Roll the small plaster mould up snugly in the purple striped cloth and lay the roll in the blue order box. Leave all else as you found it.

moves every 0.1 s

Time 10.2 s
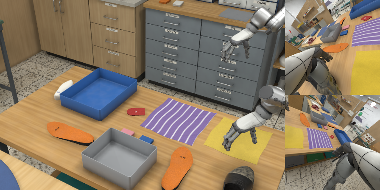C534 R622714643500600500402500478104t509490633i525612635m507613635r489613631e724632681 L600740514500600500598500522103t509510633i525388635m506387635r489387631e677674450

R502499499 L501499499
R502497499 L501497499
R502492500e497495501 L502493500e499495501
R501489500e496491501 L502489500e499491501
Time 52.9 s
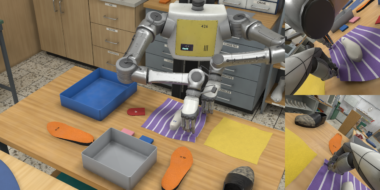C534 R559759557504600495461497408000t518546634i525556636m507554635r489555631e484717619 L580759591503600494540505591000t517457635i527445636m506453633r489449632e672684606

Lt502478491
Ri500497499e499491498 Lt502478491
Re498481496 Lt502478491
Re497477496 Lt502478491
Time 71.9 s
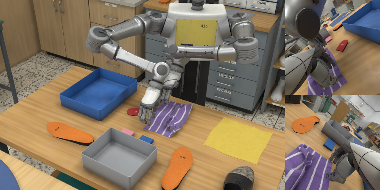C534 R513760576497600498448496414040t514522634i526578636m506577635r489578631e450686638 L532760619496600498551504586034t514475634i525424635m507424635r489424631e618682600

R496500499499502499500 L498502506500500499500
R496501499499502499500 L497503505499499498500
R496504499t500501500i499499500 L498506504
R498507500500501500500 L499508503
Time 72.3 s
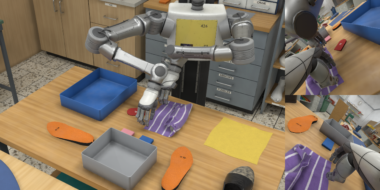C534 R511761576498600497446496416038t514524634i525578636m506577635r489578631e449687639 L531762621498600497551504586034t514475634i525424635m507424635r489424631e614683601

R500508501500501500500 L501508501
R501508501 L502507501
R501508501 L501506501
R501507501 L501506501
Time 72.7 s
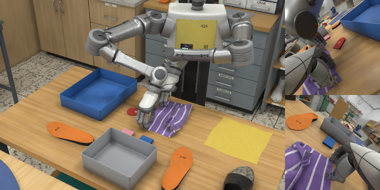C534 R511765576498600497446496416038t514524634i525577636m506577635r489578631e449689639 L531765621498600497551504586034t514475634i525424635m507424635r489424631e614685600

L501504501
Lt500500501
hold
hold
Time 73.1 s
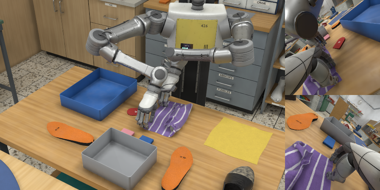C534 R511765576498600497446496416037t514524634i525577636m506577635r489578631e449690639 L531765621498600498551503586033t515474634i525424635m507424635r489424631e614685600

R501503502t500502500i500496500m500497500r500497500 L500503499t500498500i500503500m500503500r500503500
R502503503t501504500i500494500m500495500r500495500 L499502498t501496500i500504500m500505500r500505500
R502503503i500494500m500495500r500495500 L499502497i500504500m500505500r500505500
R502503503t500503501i500494500m500495500r500495500 L499502497t501495500i500504500m500505500r500505500
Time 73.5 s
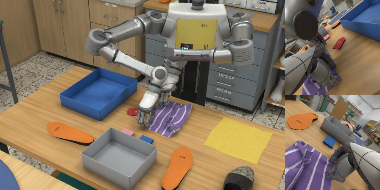C534 R511765577498600497446497416028t515528634i525571636m506572635r489572631e449690639 L531765621498600498551503586027t515473634i525429635m507429635r489429631e614685600

R502503504499500501500t500503501i500494500m500495500r500495500 L500502497t501495500i500504500m500505500r500505500
R502503504t501503501i500493500m500495500r500495500e501499498 L500502497t501495500i500505500m500505500r500505500
R502503504t501504500i500493500m500495500r500495500e502499498 L500502496t501494500i500505500m500505500r500505500
R502503504t501504500i500493500m500495500r500495500 L500502496t501494500i500505500m500505500r500505500
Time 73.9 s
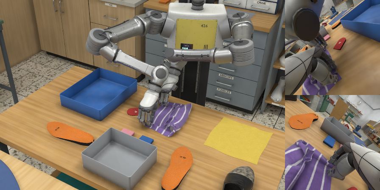C534 R512765578498600496446496416015t516534634i525563636m506566635r489566631e449689639 L530765619498600498551503586018t515470635i525435635m507436635r489436632e614685600

R502503504t501504500i500493499m500495500r500495500 L499502497t501494500i500505500m500505500r500506500
R501503503499500501500t501503500i500493499m500495500r500495500 L499503497t501493500i500505500m500505500r500506500
R502503503t501504501i500494500m500495500r500495500 L499503497t501493500i500505500m500505500r500506500
R502503504i500495500m500495500r500495500 L500503496t501492499i500505500m500505500r500506500
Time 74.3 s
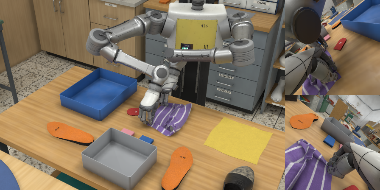C534 R512765579497600495446495416002t517539634i525555636m506559636r489559632e449690639 L530765618498600498551503586006t516465635i525441636m507442636r489443632e614685600

R502503504t501504500i500495499m500495500r500494500 L499503496t502491499i500505500m500506500r500506500
R501504503t501505500m500494500r500494500 L499503496i500506500m500506500
Rt501505500i499498499m500494499r500494500 Lt501494500i500506499
R501503502t500505499i498495498m500498499 Lt501493498i499503499m500502499
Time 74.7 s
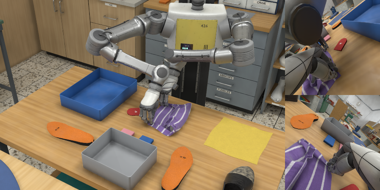C534 R512765580497600495446494416000t517542635i526554636m506555636r489552632e449690639 L529765617498600498551503586000t516461636i526446636m507447636r489448632e615685600

Rt501513495i497490496m500495497 Lt502484495i498507497m499505497
Rt502521491i496486494m499492496 Lt503475491i497511495m499508496
Rt503523491i496486494 Lt503472490i497512495m499508496
Rt503524491 Lt503473490
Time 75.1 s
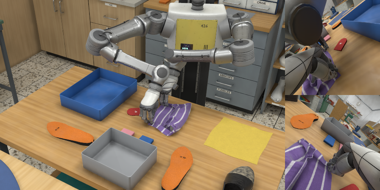C534 R513765580497600495446494416000t517542634i527553635m506553635r489551632e449690639 L529765617498600498551503586000t517461635i526449634m506448636r489448632e615685600

Rt503523491m500494497 Lt503473490i496510496
Rt502522491 Lt503473490
Rt502522491 L501502499t503473490
R500500501t502522491 L501500499t503474490
R501498500t502522491 L502497499t503474490i496511495
R505496499501499500500t502522491 L506496498500500501500t503474490
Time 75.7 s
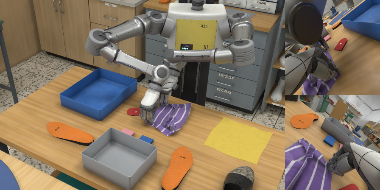C534 R512765580497600496446495416000t517543634i528553635m506553635r489551632e449690639 L529765617498600498551503586000t517460635i526448635m506448636r489448632e615685600

R510494498502498501500t502522491 L510496498500501502500t503474490
R510492498502498502500t502522491 L510494498501501502500t503474490
R507489498501498502500t502522491 L508491499501501503500t503475490
R506488499501497502500t502522491 L506488498501501503500t503475490
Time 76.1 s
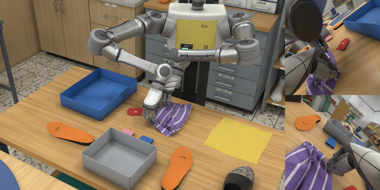C534 R516762579496600498448496414000t517543634i528553635m506553635r489551632e452688636 L533762616495600499552504586000t517459635i525447635m506448636r489448632e621683599

R506488499501497502500t502522491 L506489498501501503500t503475490
R505492500t502522491 L505493499t503475490
R503497501500499501500t502522491 L503497500t503475490
Rt502522491 Lt503475490
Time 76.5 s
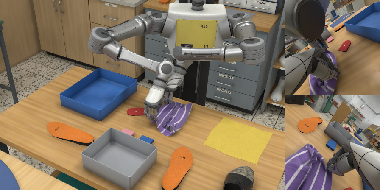C534 R517759578494600499451496413000t517543634i528553635m506553635r489551632e453686635 L534759615492600500552504585000t517459635i525447635m506448636r489448632e625682599

Rt502522491 Lt503475490
R502498500t502522491 L502498500t503475490
R510489497501497502500t502522491 L509490497501502502500t503475490
R518479493503493504500t502522491e516483488 L517483494502503505500t503475490
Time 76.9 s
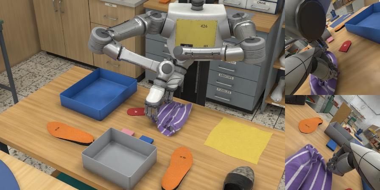C534 R518757578493600499453496412000t517543634i528553635m506553635r489551632e454685634 L535758614491600500553505585000t517459635i525447635m506448636r489448632e628680599

R525475490504492506500t502522491 L524481491503503507500t503475490
R529477490504492506500t502522491 L527483490503503508500t503475490
R531483489504492506500t502522491 L528487488503503508500t503475490
R532489488504491506500t502522491 L529492488503503507500t503475490
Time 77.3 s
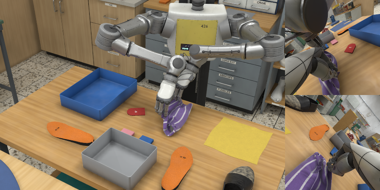C534 R529748573484599504464498407000t517543634i528553635m506553635r489551632e465677627 L545750610480598505556507582000t517459635i525447635m506448636r489448632e648678600

R533495488504491506500t502522491 L528498489503502506500t503475490
R533501488504492505500t502522491e535498481 L526503490503502506500t503475490
R529506490503494505500t502522491 L523507493502502505500t503475490
R523510492503496504500t502522491 L520509495502501504500t503475490
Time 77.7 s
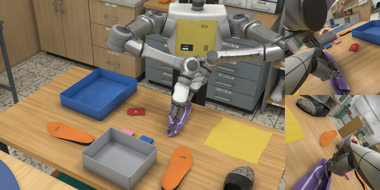C534 R543748568475596508475501403000t517543634i528553635m506553635r489551632e479676619 L556751605472596509558509581000t517459635i525447635m506448636r489448632e667681604

R518513493502497504500t502522491 L517510496502500504500t503475490
R515516494501498503500t502522491 L515512496502500504500t503475490
R513518496501499503500t502522491 L514514497501500503500t503475490
R510519497502500504500t502522491 L513515498501500503500t503475490
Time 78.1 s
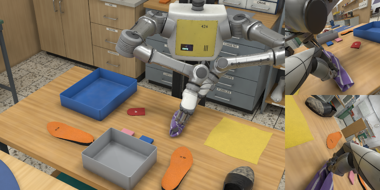C534 R550755565469595510478504402000t517543634i528553635m506553635r489551632e489681615 L563756603467594512558510581000t517459635i525447635m506448636r489448632e677686608

R505517499501500504500t502522491 L510514499501500503500t503475490
R503514500501500502500t502522491 L508512500501500502500t503475490
R501508501t502522491 Lt503475490
R499503502500500500500t502522491 L501502501t503475490
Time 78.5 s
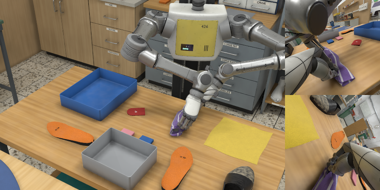C534 R552761564465593512478505403000t517543634i528553635m506553635r489550631e493684613 L566761603464592513558511581000t517459635i525447635m506448636r489448632e681690610

Rt502522491 Lt503475490
Rt502522491 Lt503475490
R499501501t502522491 Lt503475490
Rt502522491 Lt503475490
Rt502522491 Lt503475490
Rt502521492i494488495m500495497r500502500 Lt503476490m500507496
R499500500t499506498i497501500m501508501r499515503e501497500 L500499503t500491497i500498501m501493501r499489502
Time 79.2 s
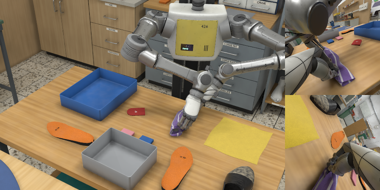C534 R551761564465593512478504403000t517543634i527553636m506553635r489550631e494684613 L566761603464592513558511581000t517459635i525447635m506448636r489448632e682690610

R498499497t495476502i500527504m501527503r499536504e501497500 L502498505t496521501i502470504m501467503r499469504
R498498496t493459501i502548501m500547501r500546501 L503498505t493540500i503454501m500455501r500451500
R499497496t493457499i499538499m500536499r500538497 L503497505t493542499i500457499m500460498
R499497497t495466495i497519497 L503495505500499499500t496526497i497465493
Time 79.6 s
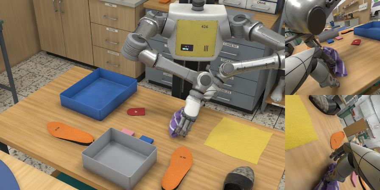C534 R551761562465593512478505403071t512508636i527596638m507596637r488598633e494683613 L568761604464592513558511581070t511493636i527409639m507404637r488402634e683690611

R499496497t497480495i497510497m500510498r500509498 L503492506500498497500i496476492m500491498r500492498
R499491496499502498500t499495499 L503482505498496493500i497484491
R500484496497503495500t500503501 L503473503497493489500i500498499
R500476497496503491500t501505502 L501476503499489489500i501506503
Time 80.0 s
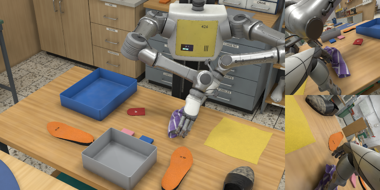C534 R551757560469594512476504403097t509493633i524605635m507606635r488606631e493682613 L570754605472596509553508584097t510504633i523386631m507395636r488394632e680683610

R500473497495502488500 L498484502500485492500i502508504
R498481499497495491500t500502500 L496492502500483494500
R495492501500488495500 L495496502501482496500
R494498502501484497500 L495498502502482497500i500501501
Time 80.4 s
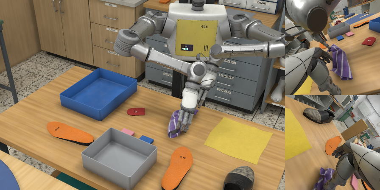C534 R551750559480598506483503402093t510496634i524606635m507606635r488606631e484679616 L569750606479598504532503595093t510504633i525394635m507395635r488394632e669679605

R494499502501483497500e479499509 L495499502501481497500
R494499502501483497500 L495499502501481497500i500501500
R494498503501484497500 L495499502501481497500
R494498503501484497500 L495499502501482497500
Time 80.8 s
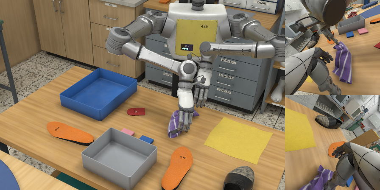C534 R549749560483598503508505400093t510496633i524606635m507606635r488606631e475679621 L568750606482598501504500600092t510504633i525395635m507395635r488394632e656680601

R494498502501484497500 L495498502501482497500
R494499502501484497500 L495499502502481497500
R495499502501483497500 L495499502502482497500e470500497
R495498502501483496500 L495499501501482497500e469488499
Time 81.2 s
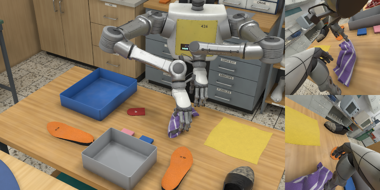C534 R546749560486599501533506406093t510496633i524606635m507606635r488606631e467679625 L566749606486599499477497597092t510504633i525395635m507395635r488394632e644680599

R495497502501484496500 L496498501501482497500e468479502
R494498502500484497500 L496498502501482497500e471475503
R495498501500484497500 L496498502502482497500e471476505
R495499501501484497500 L496498501502482497500e471475507
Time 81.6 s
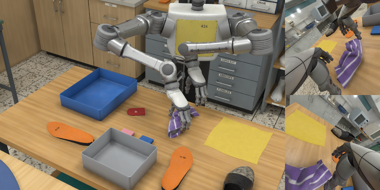C534 R544749560491600499556504417093t510496633i524606635m507606635r488606631e461679630 L564749606490600498451497587092t510504633i525395635m507395635r488394632e630670600

R495499502502484498500 L496498501502482497500e475483506
R495498502501484498500 L497498501501482497500e475486507
R495498501501484497500 L497499501501482497500e478489506
R495498501501484497500 L497498501502481498500e479488507
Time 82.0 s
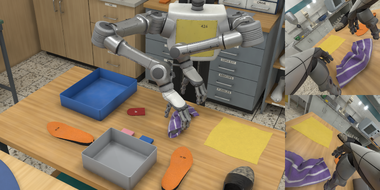C534 R542749560495600499574503433093t510496633i524606635m507606635r488606631e458676632 L562749606495600498429498570092t510504633i525395635m507395635r488394632e619663603

R496497502501484497500 L497498502502482498500
R496497501501484498500 L497498501501483498500e486500503
R496499501500486498500 L497499501501484498500e485500504
R498499502500489498500 L498499501501487498500e487496505
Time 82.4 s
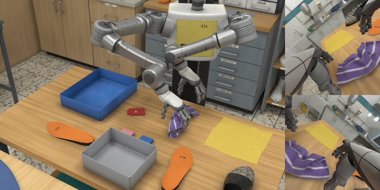C534 R540748561499600500588500452093t510496633i524606635m507606635r488606631e457676633 L560748607499600499413499549092t510504633i525395635m507395635r488394632e612660606

R499498502500493499500 L499499501501492499500
R500498502 L500499501501496500500e497499501
hold
hold
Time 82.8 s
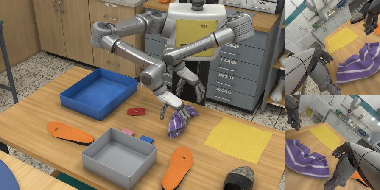C534 R539748561501600500591499458093t510496633i524606635m507606635r488606631e457677633 L560748607500600501409500541092t510504633i525395635m507395635r488394632e610659607

hold
R493495516e491495509 L507500514
R484491531501500500500e480489521 L513500526
R478491543502499499500e474489529 L512498526
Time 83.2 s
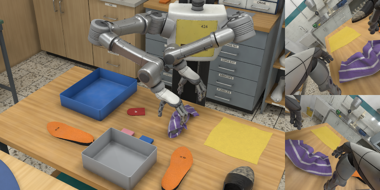C534 R535746567501600500591499458093t510496633i524606635m507606635r488606631e452674638 L562748612500600501409499542092t510504633i525395635m507395635r488394632e611658607

R477496549504499499500e472496532 L508498518
R477500549505500499500e474497533 L505499509
R479504545506500498500
R489509532505500498500
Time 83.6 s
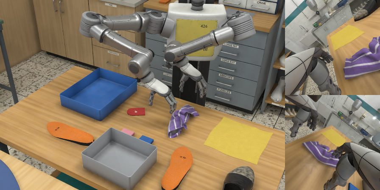C534 R525746587503600505591500458093t510496633i524606635m507606635r488606631e441672653 L564748616499600500409499542092t510504633i525395635m507395635r488394632e611658607

R500514518
R508515505
R512512498
R514509495
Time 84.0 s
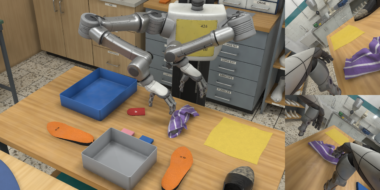C534 R527752590504600508591500458093t510496633i524606635m507606635r488606631e440675652 L564748616500600501409499542092t510504633i525395635m507395635r488394632e611658607

R514507495
R514506496
R514505496500500500500
R515504495e512501485
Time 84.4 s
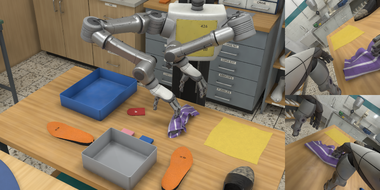C534 R533755588504600508591500458093t510496633i524606635m507606635r488606631e444677647 L564748616500600501409499542092t510504633i525395635m507395635r488394632e611658607

R515502494e512502485
R516502494
R515504495
R513506496
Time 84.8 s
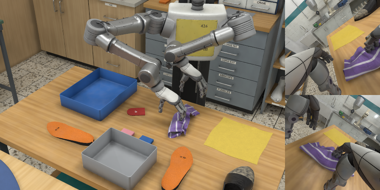C534 R539757585504600508591500458093t510496633i524605635m507606635r488606631e448678642 L564748616500600501409499542092t510504633i525395635m507395635r488394632e611658607

R512508496
R510510497
R508512498
R506513499
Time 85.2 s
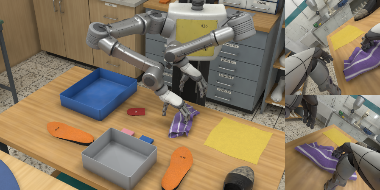C534 R543761583504600508591499458094t510496633i524606635m507607635r488606631e451681638 L564748616500600501409499542092t510504633i525395635m507395635r488394632e611658607

R503512500m499499501
Rm499498501
R501502502i501498501r500499500
Rm500499500
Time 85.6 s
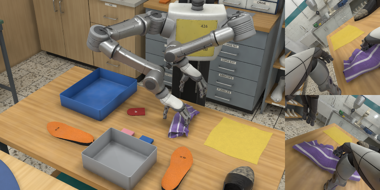C534 R544764583504600508591500458094t510496633i525607635m506606636r488607631e451683637 L564748616500600501409499542092t510504633i525395635m507395635r488394632e611658607

hold
hold
Re504495497
Re508481495
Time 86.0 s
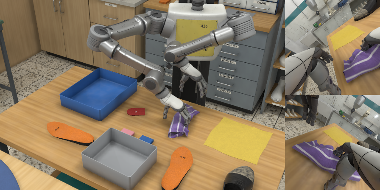C534 R544764583504600508591500458093t510496633i525606635m506605635r488606631e452682637 L564748616500600501409499542092t510504633i525395635m507395635r488394632e611658607

Re515468492
Ri499499500r501499500e521461490
Re525461490
Rr500500501e527463490
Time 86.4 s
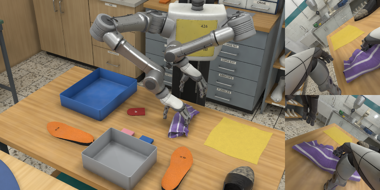C534 R544764583504600508591500458093t510496633i525605635m506605635r489606631e459667634 L564748616500600501409499542092t510504633i525395635m507395635r488394632e611658607

R501499501r499500500e528467491
Re527474491
Re523481493
R501499501e519487494
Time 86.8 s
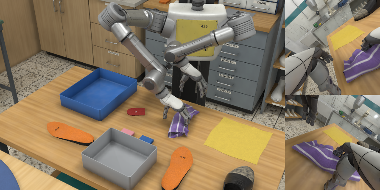C534 R544764583504600508591500458093t510496633i524605635m506605635r488606631e471653631 L564748616500600501409499542092t510504633i525395635m507395635r488394632e611658607

Re515491495
Re513494495
Re512495496
Re511496496
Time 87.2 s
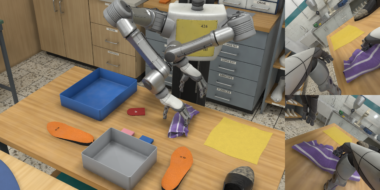C534 R544764583504600508591500458093t510496633i524605635m506605635r488606631e477649629 L564748616500600501409499542092t510504633i525395635m507395635r488394632e611658607

R503497500i501500500
R508491497
R509482495 L495500499499500500500
R505468493e501487507 L481500492498500500500
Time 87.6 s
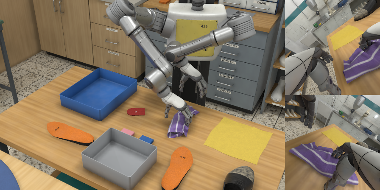C534 R546760581504600508591500458093t510496633i525605635m506605635r488606631e479646629 L563748616500600500409500542092t510504633i525395635m507395635r488394632e610658607

R498463487499500501500e496488510 L467500485498500501500
R490473475497500502500i499500500e486505505 L457499481497500501500
R485486464496500502500 L452499478496500502500
R483494460496500502500 L450500477496501502500
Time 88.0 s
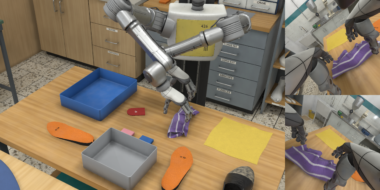C534 R542749571502600505591501458093t510496633i525605635m506605635r488606631e475646632 L546748608499600497409501541092t510504633i525395635m507395635r488394632e597661610

R485496464496500502500 L455503478496501502500
R491497475 L466506482496500502500
R496497487498500501500 L481509486497500502500
R499498495498500501500 L498511491
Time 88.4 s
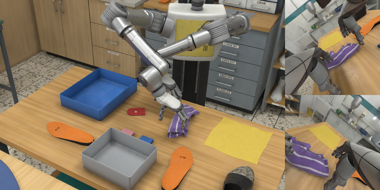C534 R537748559500600501591501459093t510496633i524605635m506605635r488606631e473652630 L531751599498600493409501542092t510504633i525395635m507395635r488394632e586667615

L510510494
L515508494
L515506494
L515504494
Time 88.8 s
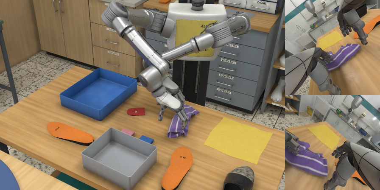C534 R537748558499600500591501459093t510496633i524605635m506605635r488606631e473652630 L535755596497600492409500542092t510504633i525395635m507395635r488394632e589668612

L515502495
L515501495
L515502495
L515503494
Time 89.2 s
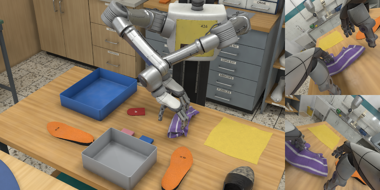C534 R537748558499600500591501458093t510496633i524605635m506605635r488606631e473652630 L541756593497600492409500542092t510504633i525395635m507395635r488394632e595668610

L515504495
L514506495
L501499501m500499500
hold
